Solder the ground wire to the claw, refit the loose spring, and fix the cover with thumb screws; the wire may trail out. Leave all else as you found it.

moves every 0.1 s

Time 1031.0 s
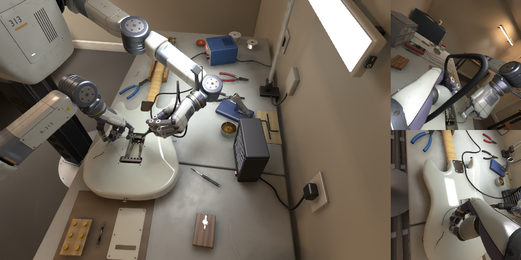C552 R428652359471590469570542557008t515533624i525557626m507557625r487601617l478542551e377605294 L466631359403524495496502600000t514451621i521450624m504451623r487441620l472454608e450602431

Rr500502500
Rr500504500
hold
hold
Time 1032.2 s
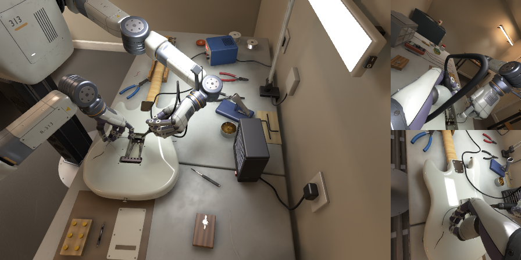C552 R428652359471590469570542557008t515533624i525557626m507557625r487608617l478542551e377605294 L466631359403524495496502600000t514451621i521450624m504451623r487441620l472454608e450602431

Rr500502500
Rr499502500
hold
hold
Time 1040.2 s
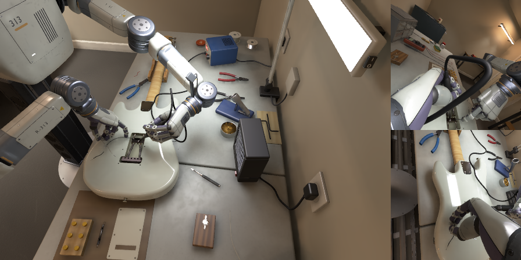C552 R420655362471590469570542557008t515533625i525557626m507557625r486619616l478542551e374606293 L462638359403524495496502600000t514451621i521451624m504451623r488441620l472454607e453605438

R500501500
hold
R500502500
hold
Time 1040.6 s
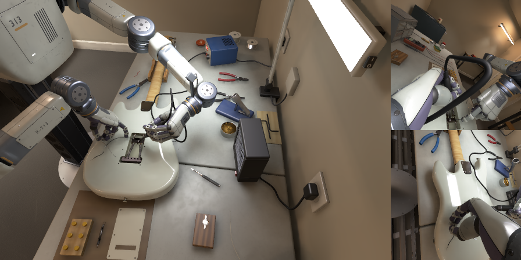C552 R420655362471590469570542557008t515533625i525557626m507557625r486619616l478542551e374607293 L462638359403524495496502600000t514451621i521451624m504451623r488441620l472454607e453605438

hold
R500501500
hold
R500502500
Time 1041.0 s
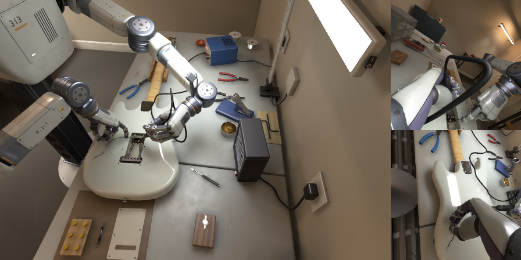C552 R420655362471590469570542557008t515533625i525557626m507557625r486619616l478542551e374607294 L462638359403524495496502600000t514451621i521451624m504451623r488441620l472454607e453605438

hold
hold
R500500500r500500501
Rr500499501
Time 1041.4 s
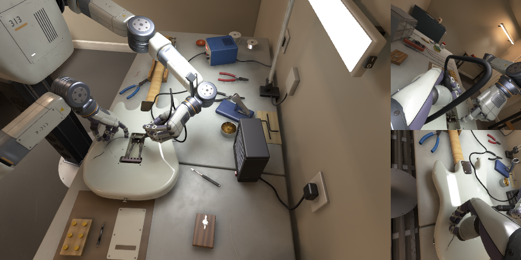C552 R420655362471591469570542557008t515533625i525557626m507557625r486619616l478542551e374607294 L462638359403524495496502600000t514451621i521451624m504451623r488441620l472454607e453605438

Rr500498502
Rr500500501
Rr500501500
Rr500504498
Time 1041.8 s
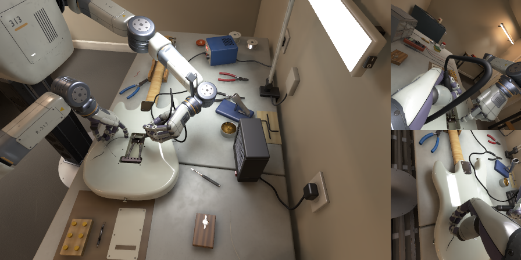C552 R420655363471591469570542557008t515533625i525557626m507557625r486618617l478542551e374607294 L462638359403524495496502600000t514451621i521451624m504451623r488441620l472454607e453605438

hold
hold
Rr500504498
Rm500495498
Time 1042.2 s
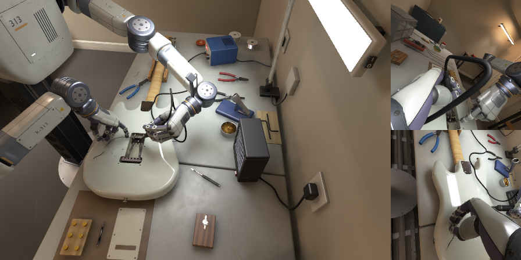C552 R420655362471591469570542557008t515533625i525557626m507557625r486622616l478542551e374607293 L462638359403524495496502600000t514451621i521451624m504451623r488441620l472454607e453605438

R500501499r500504498
hold
hold
R500500499r499501500
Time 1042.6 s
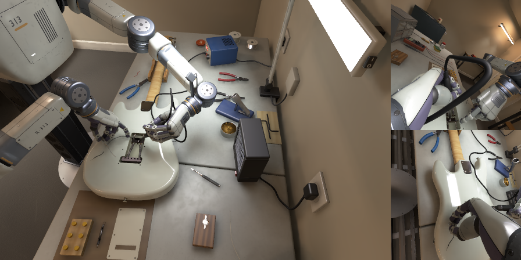C552 R420655362471591469570542557008t515533624i525557626m507557626r486625614l478542551e374607293 L462638359403524495496502600000t514451621i521451624m504451623r488441620l472454607e453605438

hold
hold
Rr500498501
Rr500499500
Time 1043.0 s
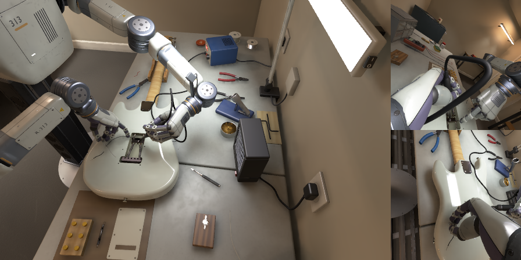C552 R420655362471591469570542558008t515533624i525557626m507557626r486625614l478542551e374607293 L462638359403524495496502600000t514451621i521451624m504451623r488441620l472454607e453605438

hold
Rr500499500
hold
Li498523486
